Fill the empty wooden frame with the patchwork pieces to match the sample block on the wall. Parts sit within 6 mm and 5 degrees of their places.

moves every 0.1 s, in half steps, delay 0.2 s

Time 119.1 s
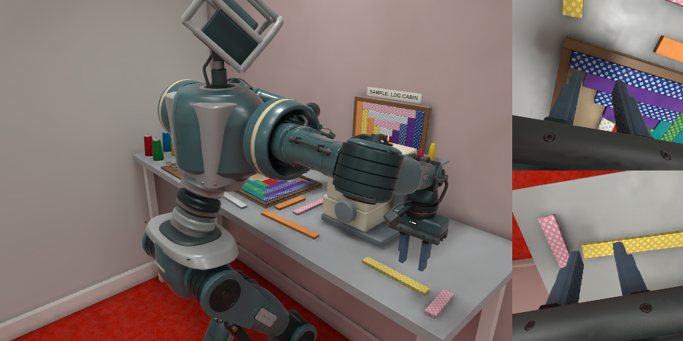C521 R582631438500600500431500573034e536551384 L548633589500600500426500432034e482563614

L565508479
L537508489
hold
hold
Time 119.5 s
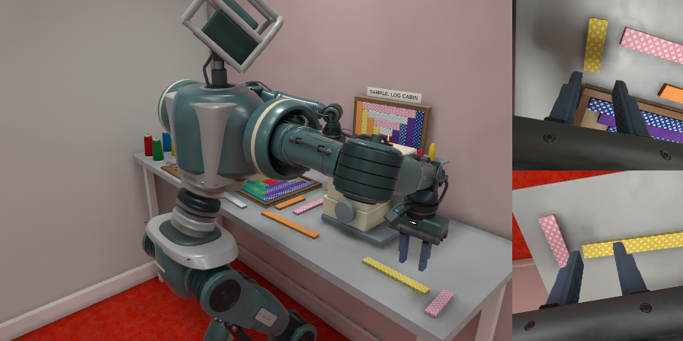C521 R582632438500600500431500573034e536551384 L564634583499600500426499432034e495565605

hold
hold
hold
L505530498500490500500
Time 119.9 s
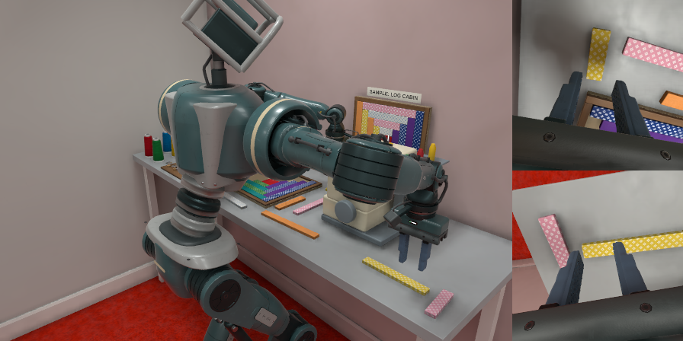C521 R582632438500600500431500573034e536551384 L565634583500600500426500432034e495565605

L510562497500482500500
L509570495
L507556494
L503540497
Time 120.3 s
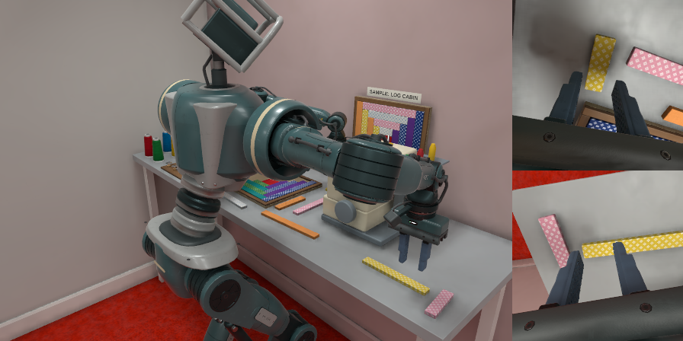C521 R582632438500600500431500573034e536551384 L566644583500600500432500427034e497570603

L501526498
L500512500
hold
L500498500500498500500
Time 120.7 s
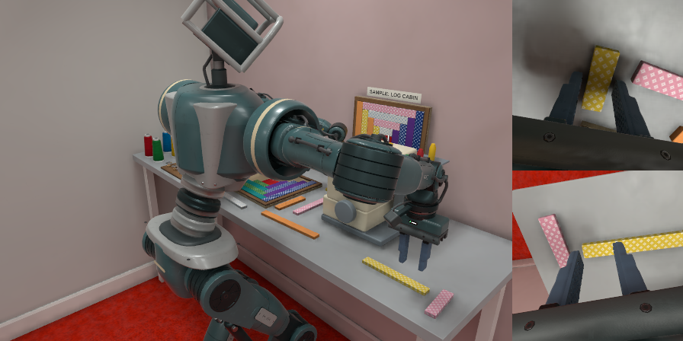C521 R582632438500600500431500573034e536551384 L567650582500600500432500427034e497574601

hold
hold
L500500500500500500466
hold
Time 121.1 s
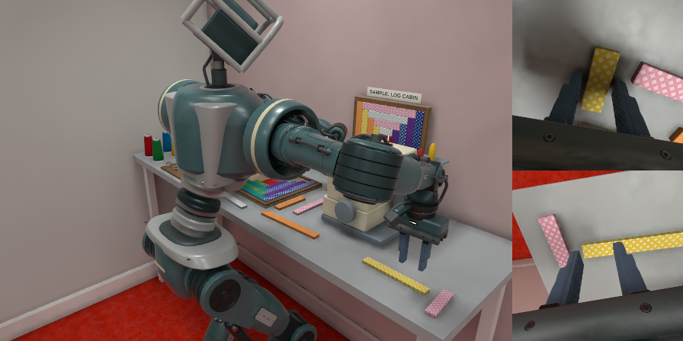C521 R582632438500600500431500573034e536551384 L567650582500600500432500426034e497574601

hold
hold
L500498500
L500486500
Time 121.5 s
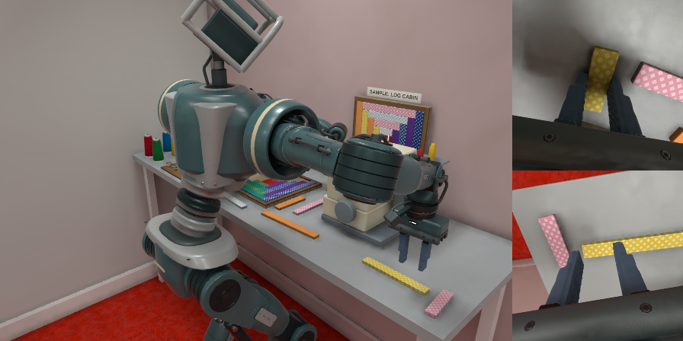C521 R582632438500600500431500573034e536551384 L567650582500600500432500426023e497574601

L498472499500498500500
R502500494 L491456496500490500500
R503502486 L479448498500478500500
R504504480 L453454513500464500500
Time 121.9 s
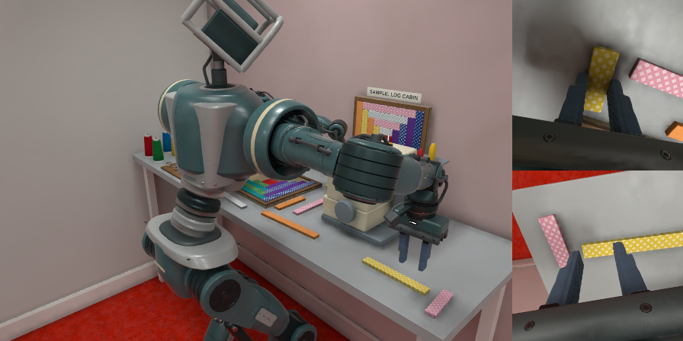C521 R582632437500600500431500573034e536551383 L566644582500600500435500424023e496571603

R505504476 L427470530499450502500e437470552
R506504474 L406482544499440502500
R506504474 L398488549499436502500
R505504472 L395492554499434502500
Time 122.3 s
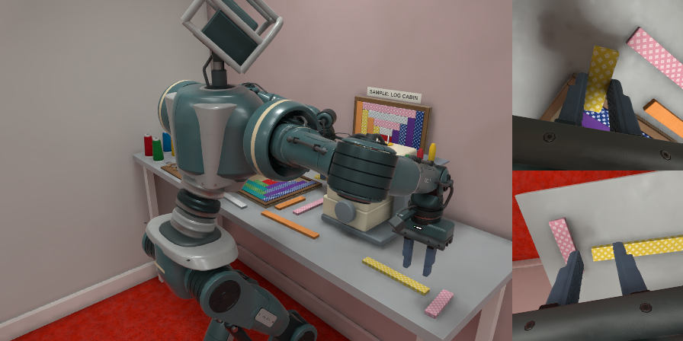C521 R584632433500600500431500573034e533551383 L552637587500600500464500407023e484565613

R505506472 L395496556499434502500
R506506474 L395498556499434502500
R506506474 L401500552500434500500
R504506474 L409502549500438500500
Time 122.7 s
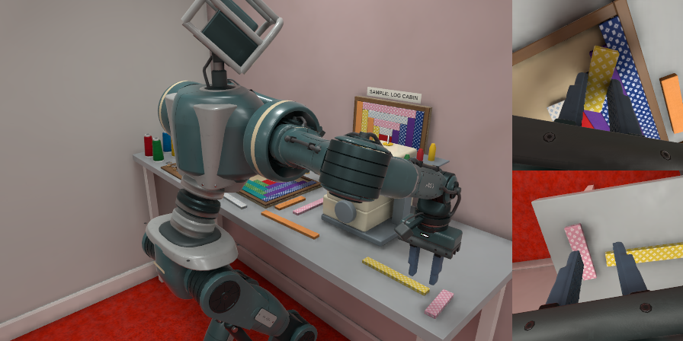C521 R585634427500600500431500573034e531549382 L529635599500600500513500401023e460563623

R504504476 L415504545499442502500e409496506
R504502480 L423506540499452502500e420496500
R502502484 L437506532500464500500e432498496
R502502490 L462504519500478500500
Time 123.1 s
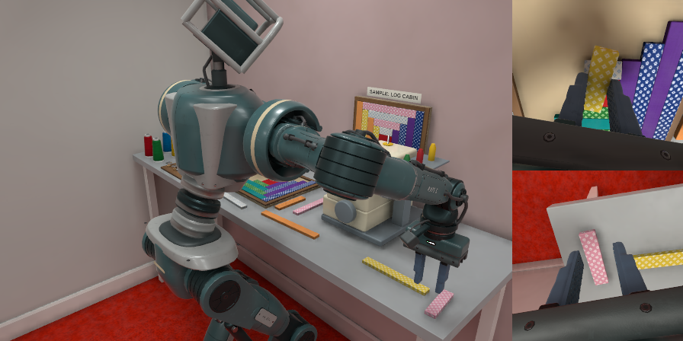C521 R586634421500600500431500573034e529548382 L510636609500600500553500415023e440562624

hold
hold
hold
R515516511 L496522498503500497500
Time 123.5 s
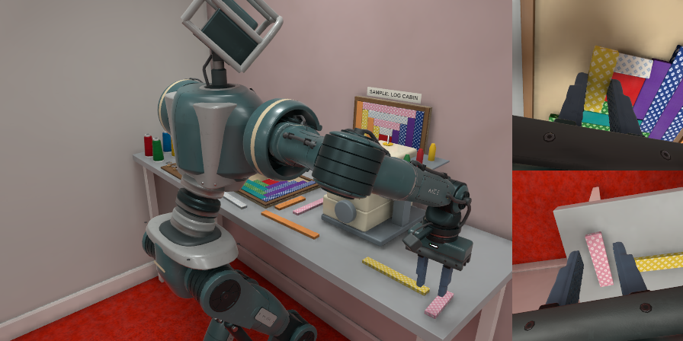C521 R586635420500600500431500573034e529548382 L506636611501600500561500421023e434562624

R531534519 L494542498508498492500
R539544525 L498542499
R536542523 L500528500502500496500
R530542521 L500518500
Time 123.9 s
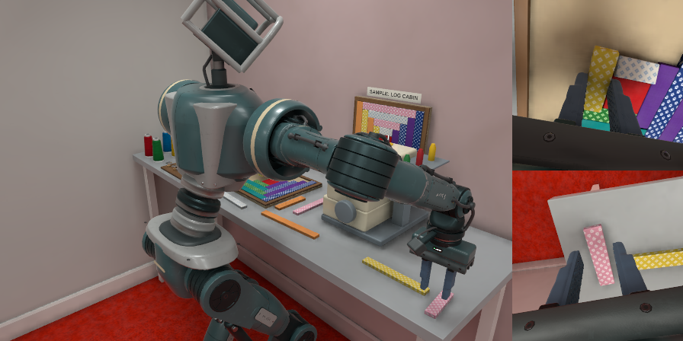C521 R591641424500600500431500573034e537551384 L505643611504600503562500421023e433565624

R523540518 L498510495
R513532512 L495510487
R505522504 L492510477
L492512477
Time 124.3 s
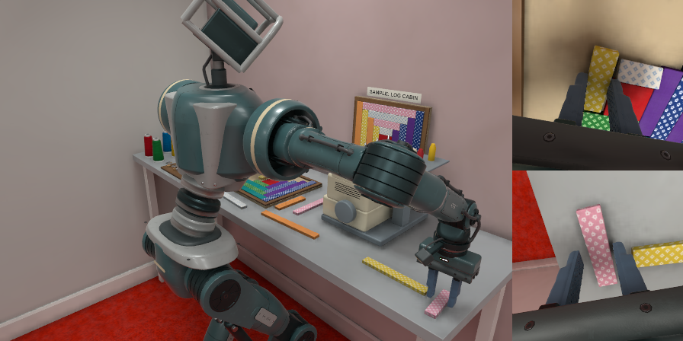C521 R596649427500600500431500573034e545554386 L505644611506600504562500421023e433565624

R500504500
hold
hold
hold
L500500500500500500500
